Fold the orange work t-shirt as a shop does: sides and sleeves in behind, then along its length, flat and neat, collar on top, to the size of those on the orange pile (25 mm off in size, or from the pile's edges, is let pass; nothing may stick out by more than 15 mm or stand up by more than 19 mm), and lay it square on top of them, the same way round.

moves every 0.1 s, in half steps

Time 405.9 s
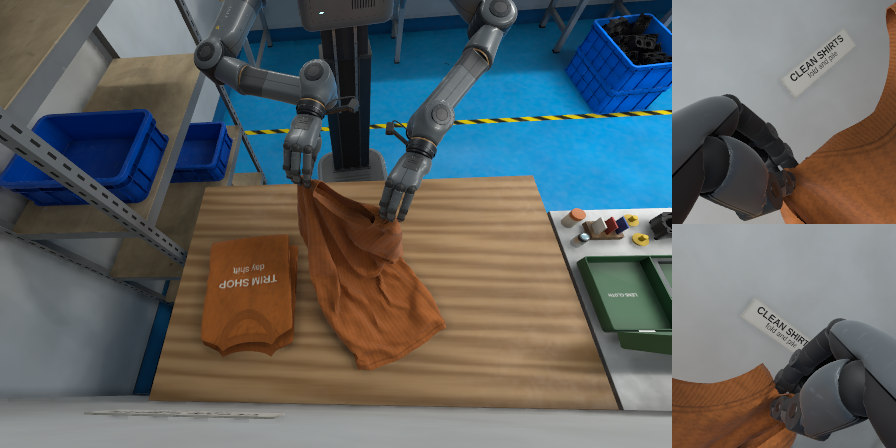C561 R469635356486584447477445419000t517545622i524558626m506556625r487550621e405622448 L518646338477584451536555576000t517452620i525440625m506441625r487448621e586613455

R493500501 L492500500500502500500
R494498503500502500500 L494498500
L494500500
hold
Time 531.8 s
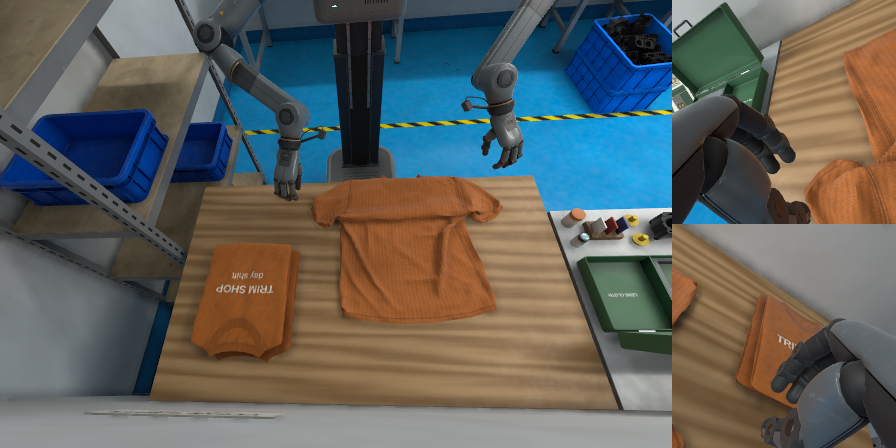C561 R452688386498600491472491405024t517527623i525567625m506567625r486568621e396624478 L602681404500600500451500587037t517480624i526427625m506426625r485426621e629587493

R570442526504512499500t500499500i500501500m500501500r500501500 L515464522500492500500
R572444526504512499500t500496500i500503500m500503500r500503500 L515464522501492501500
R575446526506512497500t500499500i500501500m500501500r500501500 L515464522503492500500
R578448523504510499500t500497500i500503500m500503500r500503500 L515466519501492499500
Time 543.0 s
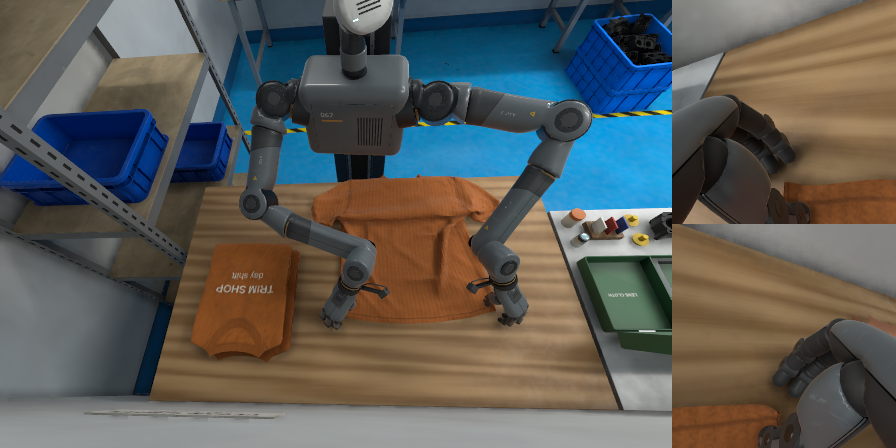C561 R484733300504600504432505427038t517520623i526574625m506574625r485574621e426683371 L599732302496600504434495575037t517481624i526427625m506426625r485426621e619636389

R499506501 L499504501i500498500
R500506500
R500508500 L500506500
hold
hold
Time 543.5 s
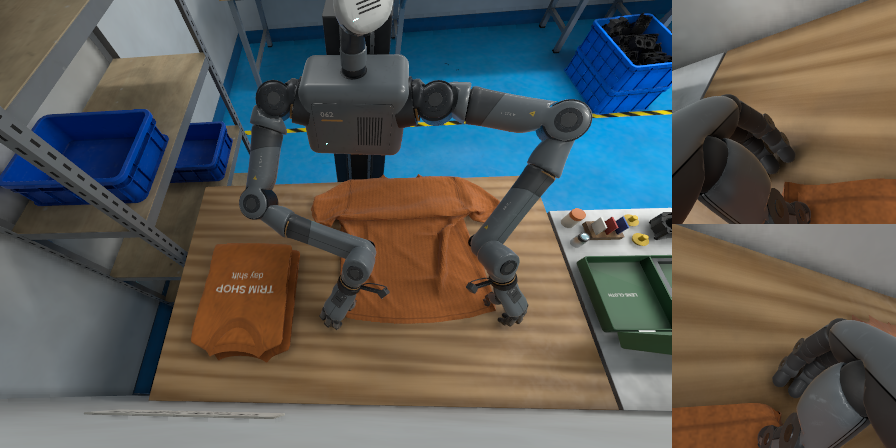C561 R484733300504600503432505427038t517520623i526573625m506574625r485574621e426683372 L599732302497600504434495575038t517481624i526426625m506426625r485426621e619637389

Rt500502500i500498500m500499500r500496500 L499506501500500500500t500497500i500501500m500501500r500505500
R503506503501500501500t501506499i500496499m500498499r501493500 L497506503499500499500t501493499i500503500m500502500r501506500
Rt501513498i499493499m500496499 Lt501486497i499507499m500504499
R504506504t502519496i499488498m500494499 L497506503t502478494i499513497m500507498r500503500
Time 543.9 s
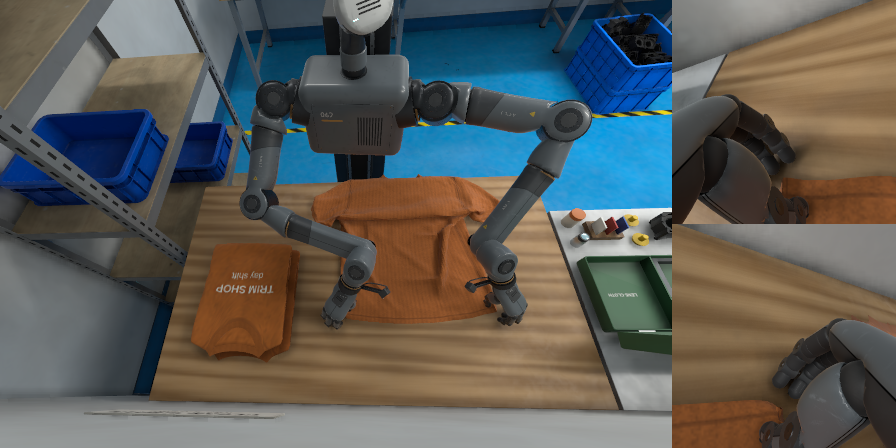C561 R484733301503600503432504427030t517525623i526570624m506572624r486568621e426683372 L598732302497600503434496575029t517474623i526428624m506428624r485431621e619637389

Rt502523493i499486497m500492498r500498500 L496506504t502478494i499514497m500508498r500503500
R501506504504500499500t502520493i499487496m500492498r500497500 L496504504503500503500t501483494i499511497m500507498r500503500
R503504503t500508498i500494499m500495499r500495500 L497502503t501491497i499507498m500506499r500504500
R504502504503500497500t499497502i500499501m500498501r500495500 L497502503501500501500t500499501i500503500r500505500
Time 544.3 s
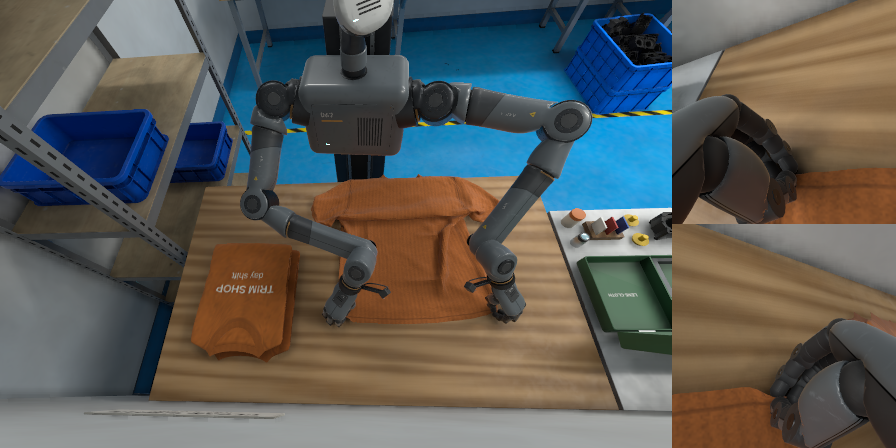C561 R485734301503600504432505427000t519544618i525559622m506563622r486564621e427683372 L598733303496600504434495575000t519454617i525441622m506437622r486435621e619637389

R504504504t500500501i500497500m500498501r500496500 L496502504501500501500i500504500m500503501
R503506503503500497500t500499502i500497500r500496500 L497504506503500503500t500501501i500503500r500504500
R504506504t500501501i500497500m500497500r500496500 L498506504t500499500i500504500m500503501r500504500
R504506504t500500501 L497506503503500500500t500501501i500501500r500504500
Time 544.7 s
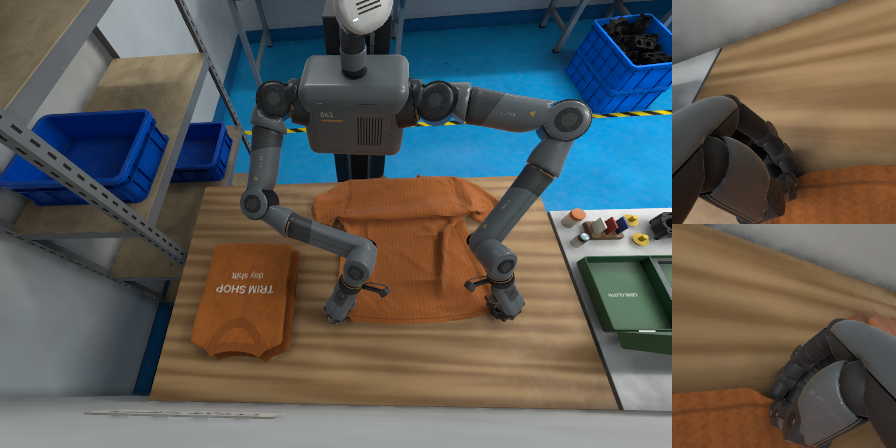C561 R485733302505600505432507427001t518542620i525558623m506561623r486560621e427683372 L597733304495600505434493575000t518455619i524443622m506440622r486439621e619637389

R504506504t500505498i500494499m500496500r500497500 L496506504t500496499i500504499m500503500
R505506506t500504499i500495499 L496508504t500496499r500502500
R505506506503500500500t501511496i499492498m500495499r500498500 L497506506501500501500t501489496i499508498m500504499r500502500
R504506504504500499500i499491497r500498500 L497506506t501489496
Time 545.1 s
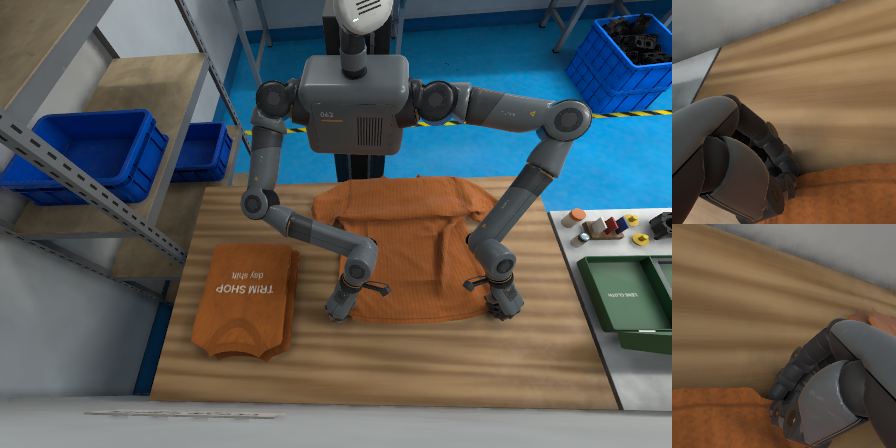C561 R486733303505600506432508427000t518543620i524557623m506557623r487556621e427684372 L596733304495600505434493575000t518453619i524444622m506444622r487443621e619636389

R504506504t502519491i499486494m500494497r500498500 L497506506504500502500t503480490i499514495m500506498r500502500
R505508506t502518492i499486495m500494498r500498500 L497508506i499515494m500506498r500502500
R504506504t504526486i498482492m500491496r500498500 L497508506t505478487i498519492m500507497r500502500
R503504503t505524486i499483492m500490496 Lt505477486i498519491m500508497r500502500
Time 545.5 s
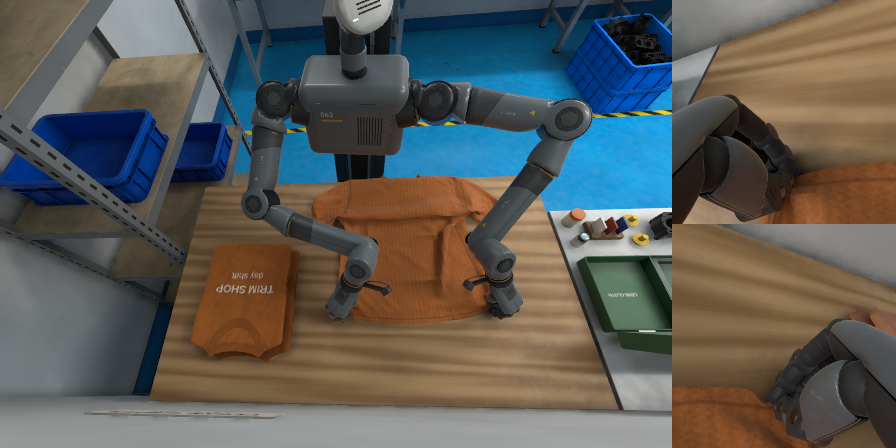C561 R487733303506600507432509427000t516548619i524553623m506556623r487554621e427684372 L596733305494600506434492575000t516451618i524444623m506446622r487445621e619636389

R504506502t506525485i498481491m500489495r500498500 L498506504t506476486i498519491r500502500
Li498520491
R503506503r500498500 Lt506476485m500509496r500502500
R503506503t506525485i498480490m500488495 L500506503t506475485
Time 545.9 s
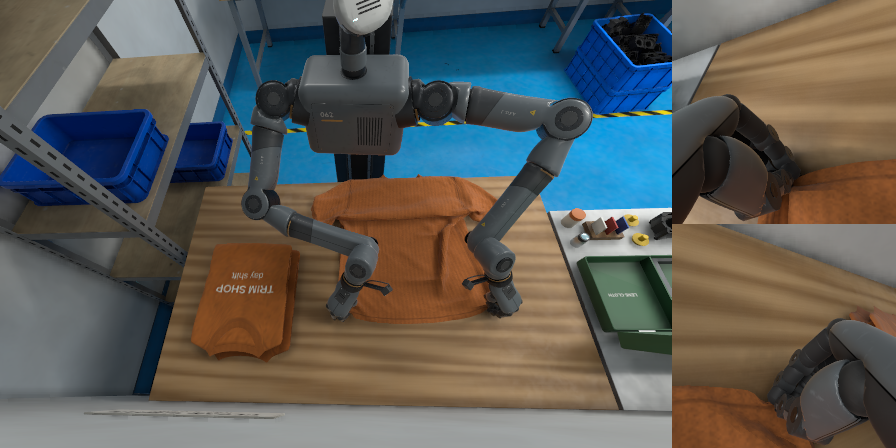C561 R487733304506600506432509427000t516549619i524553623m506556624r487551621e427684372 L595732305494600506434491575000t516450619i524446624m506447623r487448621e619636389

R503506503 L498508504i498521490
Rr500499500 Lm500509496r500501500
R503506503i498479490 L498506504m500510496
Rt506526484m500488494 Lt506474484
Rr500499500 Lr500501500
hold
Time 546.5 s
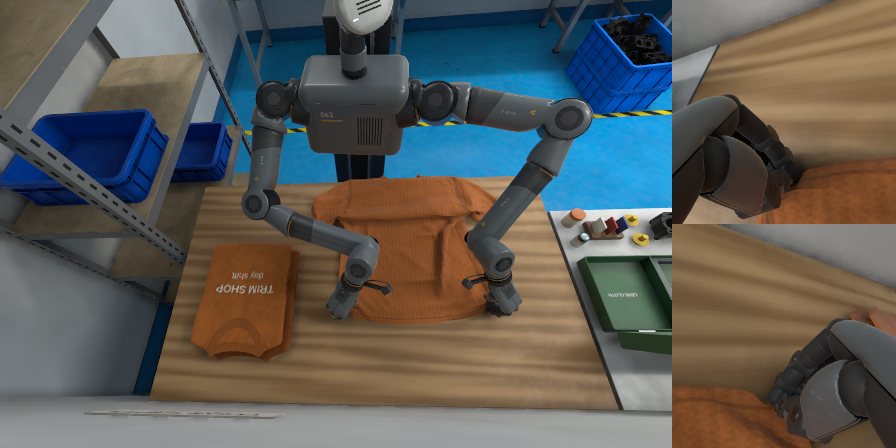C561 R487733304506600506432509427000t516549619i524553624m506556624r487550621e427684372 L595732306494600506434491575000t516449619i524446624m506448623r487450621e619636389

Li498522489m500509495
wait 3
R501504501500498500500t506523487i498481491m500489495 L501504501499502499500t506477487i498520491m500508496
R501500501497496503500t503509496i499490496m500494498r500504500 L501502501497502497500t503491496i499511496m500503499r500497500
R503496500496496504500t502492503i500501500m500501500r499508500 L501498501496502496500t501508503i500500499m500496501r499493500
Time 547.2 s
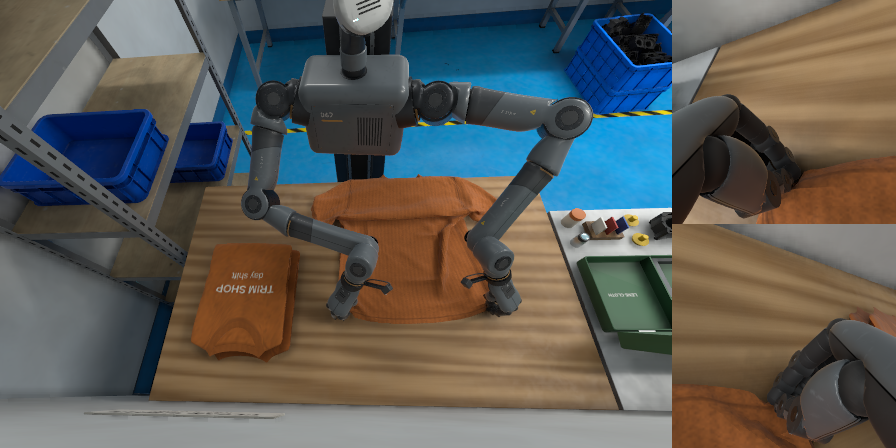C561 R487733304506600506432508427000t516549619i524553624m506555624r487550621e427684372 L595732306495600505435492575000t516450619i524446624m506448623r487450621e620636390

R501492499496496504500t501487504i500505500m500503500r499508500 L501494499496502496500t501514504i500497500m500495501r499493500
R500488500496496504500t502483504i501507500m500507500r499508500 L501488499496502496500t500516504i501494500m500491501r499491500
R497484500494498505500t501491502i500504500m500503500r500503500 L500484500494504497500t500510503i500498501m500496501r500497500
R497482500496498504500t500491501i501507501m500506501r499506500 L500484500494504497500t500509500i501493500m500493500r499493500
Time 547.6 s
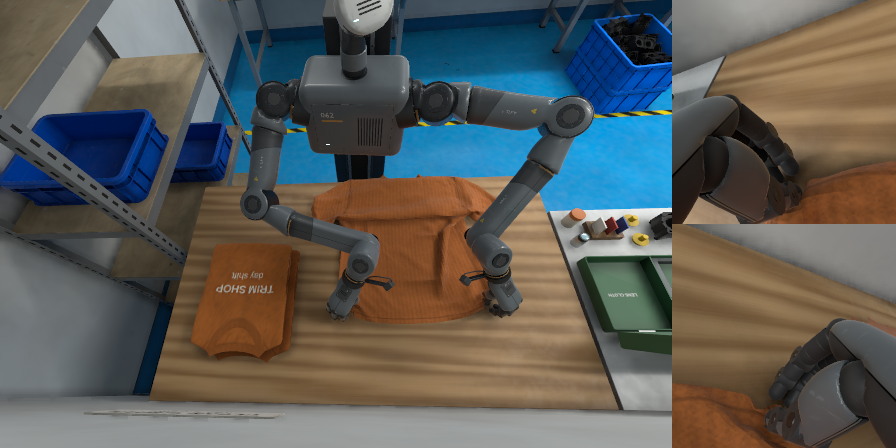C561 R487731304501600502434502425010t517534624i525559624m506560624r486560621e426683372 L595730306498600502436498577008t517465624i525440625m506440625r486440621e620635391

R500482500497498503500t500497500i500503500m500502500r500503500 L501484499t500503500i500498500m500498500r500498500
R500482500t500493500i501508500m500507500r499508500 L501482499499500499500t500508500i501493500m500493500r499493500
R500482500t500499500i500502500m500502500r500502500 L500480500t500503500i500498500m500498500r500498500
R500482500t500494500i501506500m500506500r499506500 L500480500t500507500i501493500m500493500r499493500
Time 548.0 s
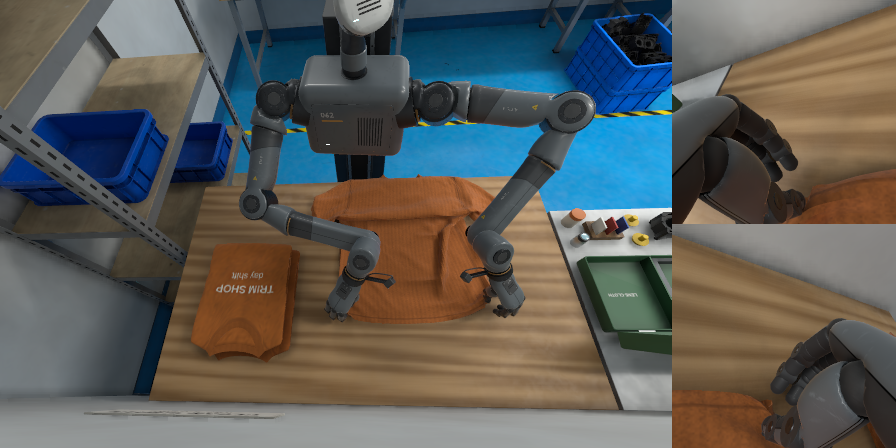C561 R487727304500600501435500424021t517528624i525566624m506566625r486566621e426682371 L596726305500600500437500577020t517471624i525435625m506435625r486435621e620633393

R500482500t500498500i500502500m500502500r500502500 L500482500t500502500i500498500m500498500r500498500
R500482500t500492500i501507500m500507500r499507500 L500482500t500507500i501494500m500494500r499494500
R500486500t500492500i501507500m500507500r499507500 L500486500t500508500i501493500m500493500r499493500
R500492500 L500492500
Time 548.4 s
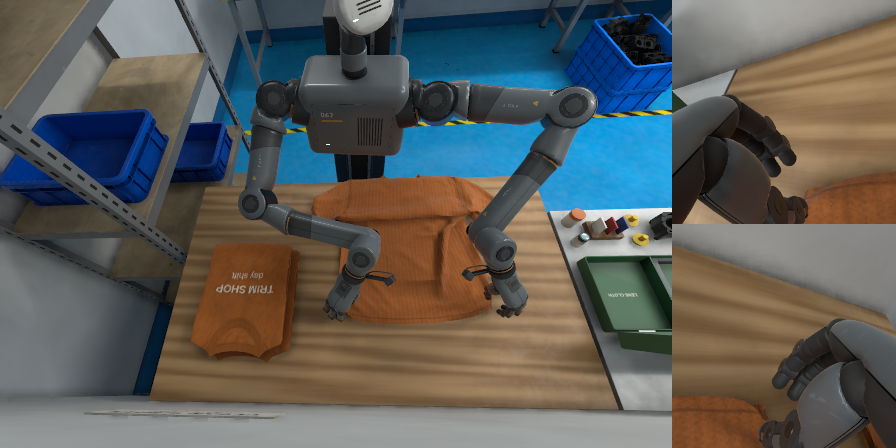C561 R487723304500600501435501424034t517522624i526572624m506572625r485572621e426681371 L596723305500600500437500577032t517478623i526429625m506429625r485428621e621632394

Rt500497500
hold
hold
R500504500 L499504501
R499508499 L499508501
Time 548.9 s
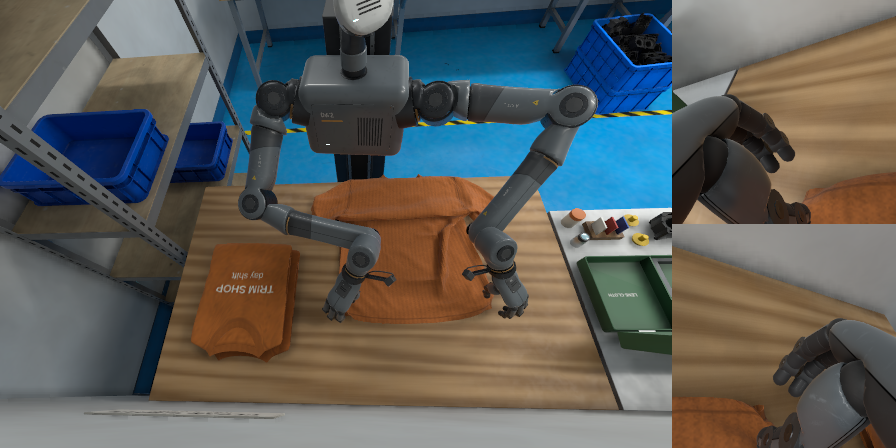C561 R487723304500600501435501424040t517519624i526575624m506575625r485575621e426681371 L596722305500600500437500577040t516481623i526425625m506425625r485425621e621632394

R497512497497500500500 L499512501499500499500
R497514497t500499500i500501500m500501500r500501500 L497514500t500501500i500499500m500499500r500499500
R497514497499500501500 L496516501
R497514497497500503500t500498500i500501500m500502500r500501500 L497516503i500499500m500498500r500499500
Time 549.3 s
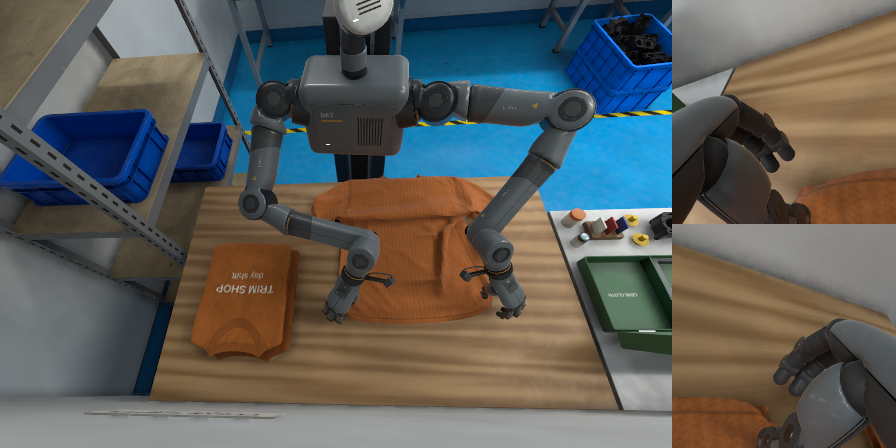C561 R486725303500600499435499424041t517518624i526575624m506575625r485576621e426682371 L595725305500600500437501577040t516482623i526425625m506425625r485424621e620633393

R497514497t500499500m500501500r500501500 L498514504499500499500t500501500i500499500m500499500
R497514497499500501500t500499500i500501500m500501500r500501500 L497512503t500501500i500499500m500499500r500499500
R497512500 L497512500
R497510500499500501500 L497510500
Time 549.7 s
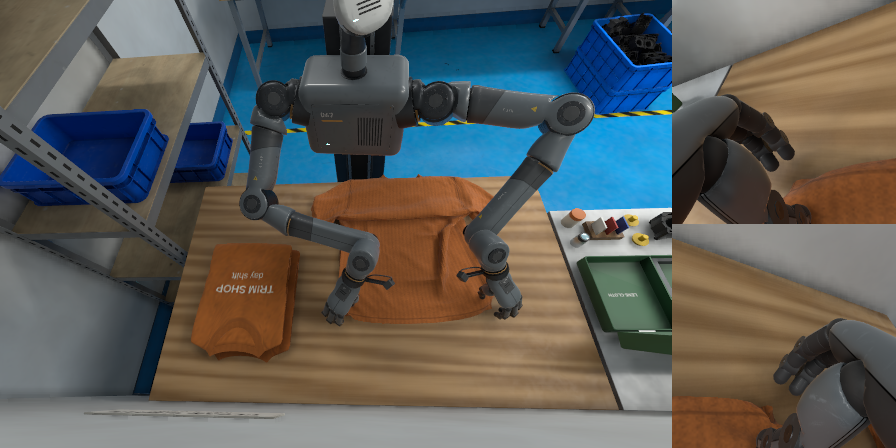C561 R486729302498600498435497424043t517517624i526576624m506577625r485577621e426683372 L595728306501600499437501577043t516483623i526423625m506423625r485423621e620635392

R499506499
hold
L501500501
hold
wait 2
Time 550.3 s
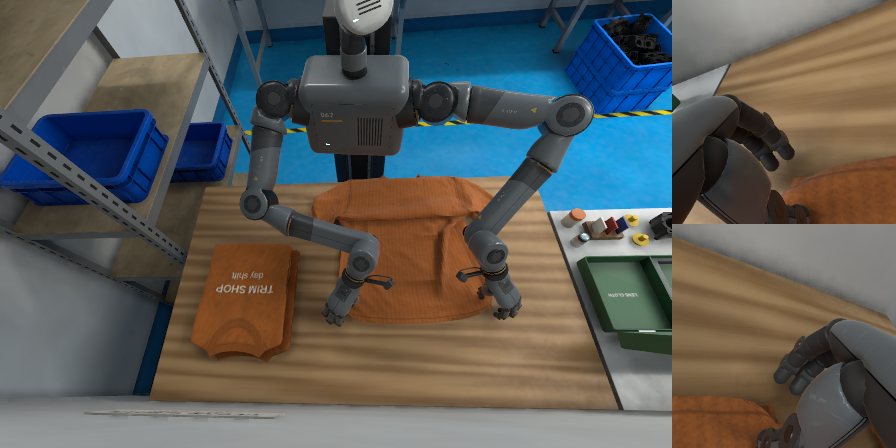C561 R486729302498600497435497424043t517517624i526577624m506577625r485577621e426683372 L595729306501600499437501577043t516483623i526423625m506423625r485423621e620635392

R500502500e499494496 L500502500
R499506501 L500504500499498499500
R497508500 L500506500
R500508500 L500508500
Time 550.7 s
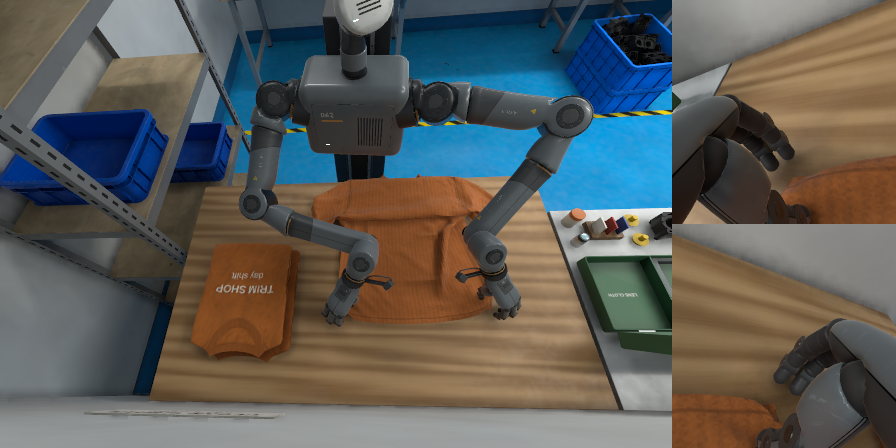C561 R486730302498600497435497424043t517517624i526577624m506577625r485577621e426683371 L595730306502600499436502577043t516483623i526423625m506423625r485423621e620636391

R500506500 L500508500
R500506500
L500502500
hold
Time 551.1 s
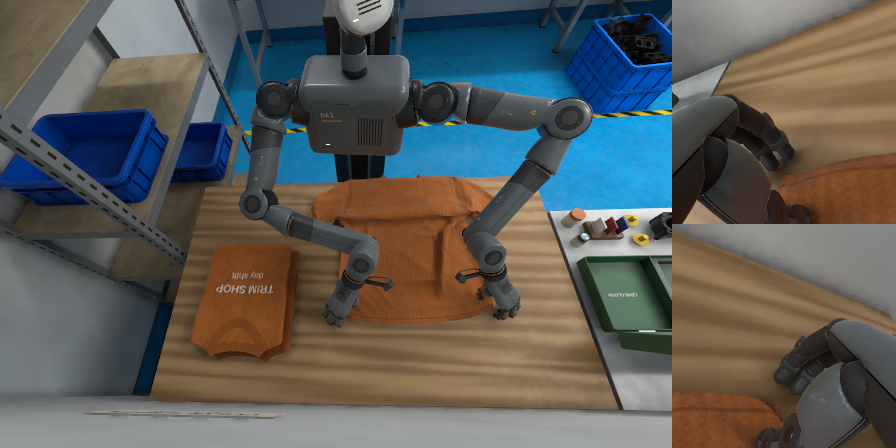C561 R486732302498600497435497424043t517517624i526577624m506577625r485577621e426683372 L595731306502600499436502577043t516483623i526423625m506423625r485423621e620637391

hold
hold
R500502500 L499502501
R500504500501502501500 L499504501
R499506501 L500506500
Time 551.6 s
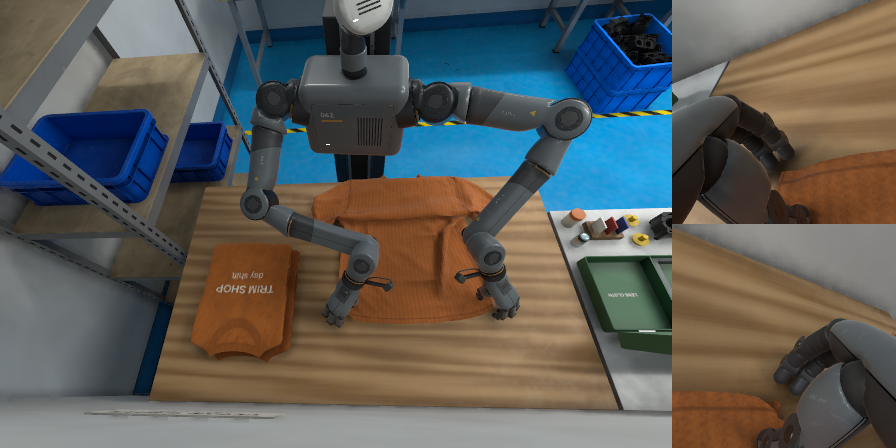C561 R486732302497600498435497424043t517517624i526577624m506577625r485577621e426683372 L595732306502600498436502577043t516483623i526423625m506423625r485423621e620637391

R500506500 L501506499
R500506500 L500506500
R500508500 L500508500t501500500
Rt500499500
hold
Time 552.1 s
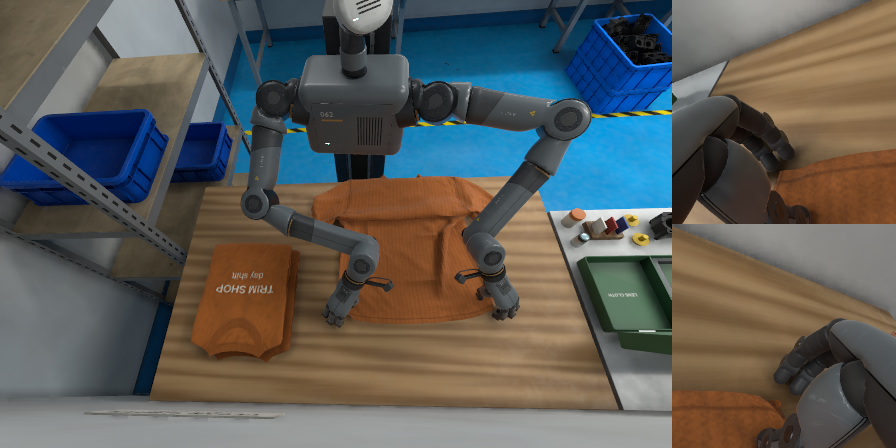C561 R486733302498600498434497425043t517517624i526577624m506577625r485577621e427683372 L595732306501600498436502577043t516483623i526423625m506423625r485423621e620637391

L500508500500500500500
Lt502501501
hold
R500508500t500502500i500499500m500499500r500496500 L501508501500500500500t501498500i500501500m500501500r500504500
R500510500503500497500t501506500i500497500m500498500r501494500 L499508501503500503500t501493499i500504499m500502499r501506500
R501510501504500496500t500501500i500500501m500499500r500497500 L499508501t501498500i500501500m500501500r500504500
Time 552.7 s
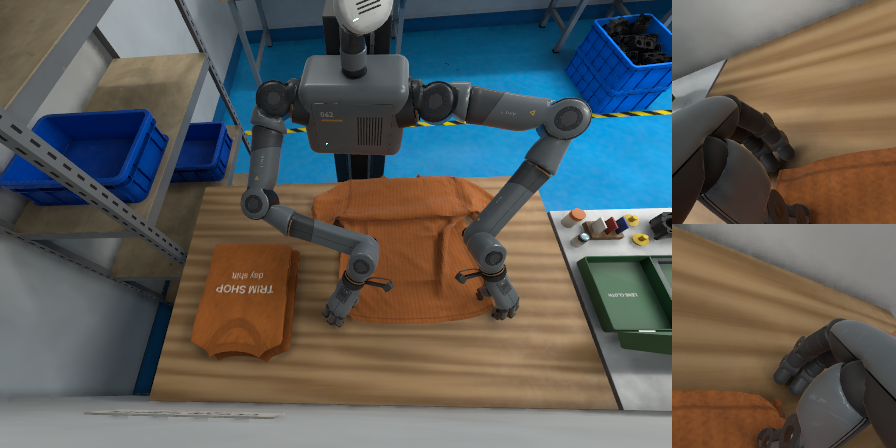C561 R486733302499600499434498425041t516518623i526576624m506576625r485574621e427683372 L595732306500600500436500577040t516481623i526425624m506424625r485426621e620637391

R500508503t501509499i500495500m500497500r500497500 L500506500t501492499i500505499m500503499r500503500
Rt500501500i500498500r500500499 L500506503t501499500i500501500m500502500r500499500
R501506501t500506499i500495499r500497500 L498506504t501495500i500502500r500502500
R501506501t501516497i499491498m500495499r500496500 Lt502481496i499509498m500505499r500502500
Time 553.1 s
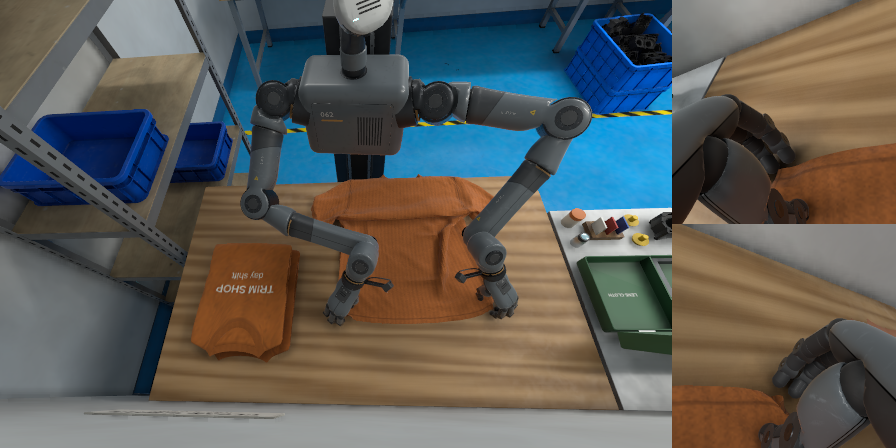C561 R486733303500600500434500424034t517522623i526572625m506573625r485571621e426684372 L594732307499600500436500577034t517478623i526427624m506426624r485428621e620637391

R503506503t500499500i500499500m500499500r500498500 L497506503t503468489i499518495m500510497r500503500
R501506501500500500500t501507499i500496499m500496499r500496500 L497506503t504463485i498521494m500512497r500503500
R503506503t502517495i499490497m500493498r500496500 L497504503500500500500t503477490m500510498r500505500
Rt504530488i498481494m500489496 L498504504t502487495i499512497m500507499r501506500
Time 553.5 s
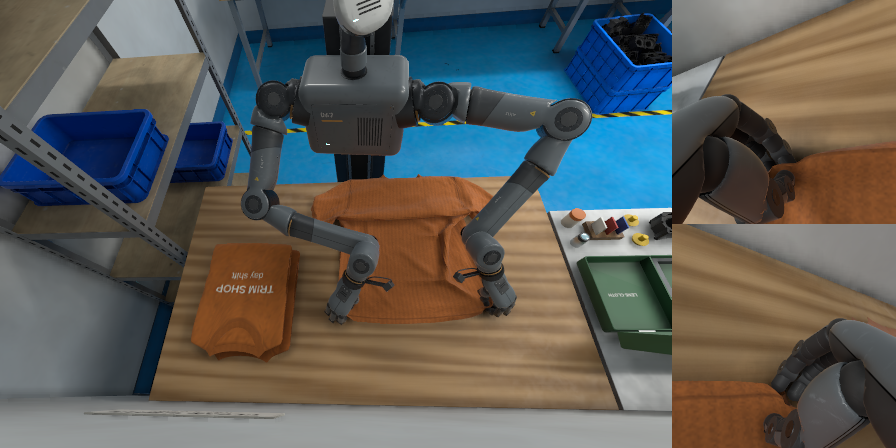C561 R487733304500600500434500424017t517533621i525564623m506568623r486566621e427684372 L593733307500600500436500577000t518453616i525439622m506437622r486433621e620637391

R503504503t504530486i499482494m500489497r500497500 L498506504t502491497i499511497m500505500r501506500
R504502502t503521490i499486496m500491498r500496500 L497506506t501493498i499511498r500505500
R503504503t503519491r500496500 L495508507t501497500i499509498m500504500r500505500
R503506503t503520490i499483494m500492498r500495500 Li499509498
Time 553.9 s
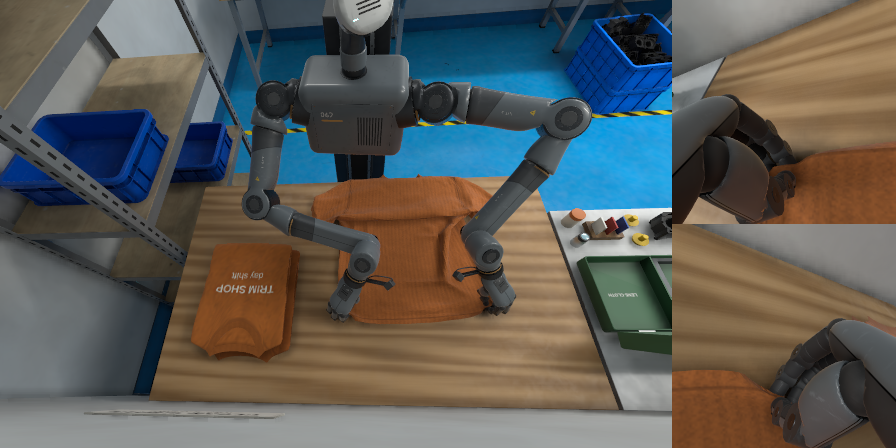C561 R487734304500600500434500425000t518544618i525560623m506560622r486562621e427684372 L593733308500600499436501577000t518453618i525439623m506439623r486440621e620637391

R503508503503500500500t503518492i499484495r500495500 L495510507504500502500t501499500i499508498r500503500
R504508504t502517492m500493498 L495510507t501494498i499511497m500505499r500502500
R505510506t502516493r500497500 L495510507
R505510506t503520490i498482493m500492498r500498500 L495510507t502485493i499516494m500507497r500501500
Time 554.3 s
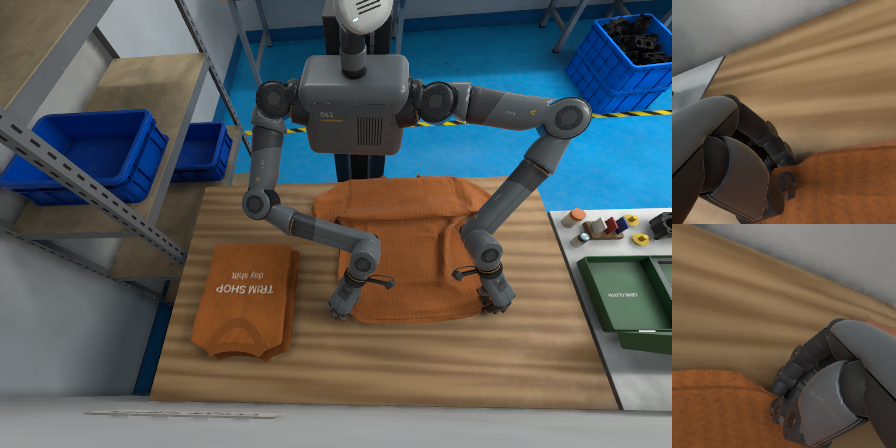C561 R488733305500600500434500425000t518544619i525560624m506559623r487557621e427685372 L593733309500600499436500577000t518454619i525440624m506440624r487443621e620637391

R505510506r500498500 L495510507t503482491i499518493m500509496r500502500
R505508506t504525486i498478491m500490496 L495510507t504477487i498521491m500510495
R505508506t504527485i498477491r500498500 L495510507t504476486i498522490m500510495
R505508506i498477490 Lt504475485i498523490m500510495
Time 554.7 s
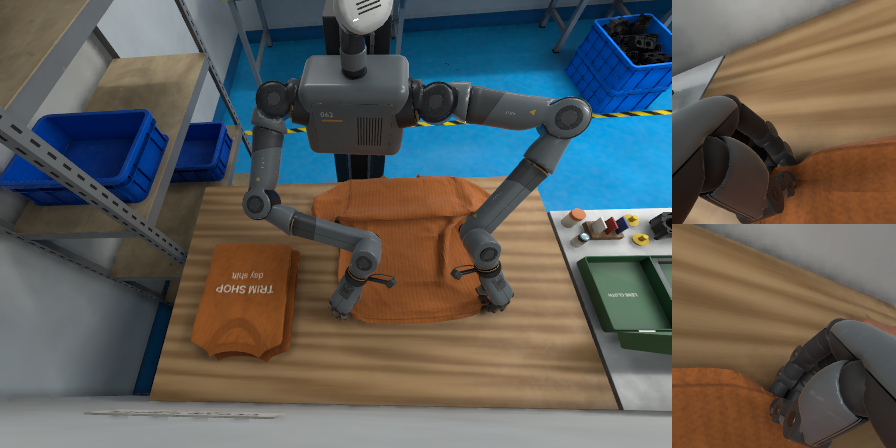C561 R488733305500600500434500425000t518544620i525560624m506558623r487555621e428685373 L592733309500600499436500577000t518453619i525440624m506441623r487444621e620637392

R505510506503498497500t504528484i498476490m500490496 L497508506r500501500
Ri498476489m500489495r500499500 Lm500511496
R504508504t504529483r500499500 L497510506i498524490
Ri498475489m500489495
